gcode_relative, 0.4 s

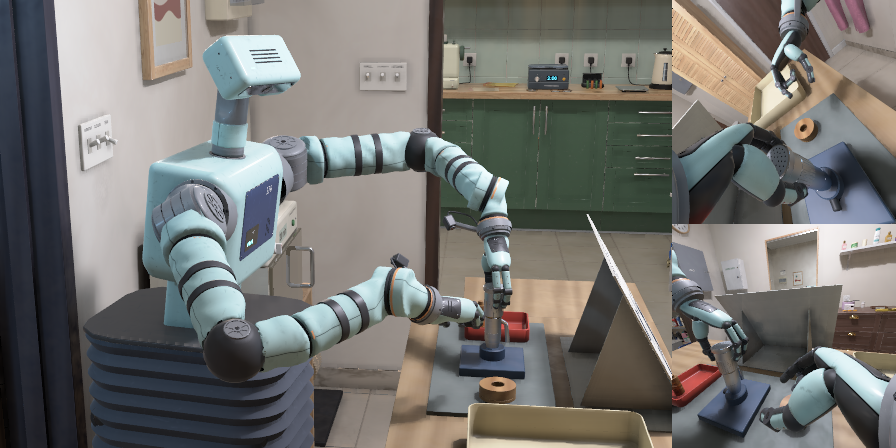R 506 -94 143, -3 77 -64, 100 8 5, 25, tips 13 13 104, 12 65 105, 5 37 62. L 546 55 144, 0 2 -100, -42 91 2, 37, tips 13 -15 105, 19 -65 105, 3 -65 106. Camera 726 -1706 729, -26 93 -24, 96 26 -1

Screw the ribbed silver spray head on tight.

T1 G91 G1 X-0.5 Y-0.1 Z0.2 A0.0 B0.0 C0.0 S25.5
T2 G91 G1 X0.1 Y-0.7 Z-0.1 A-0.1 B-0.2 C40.4 S38.1
T2 M100 (index) -1.0 0.4 0.0
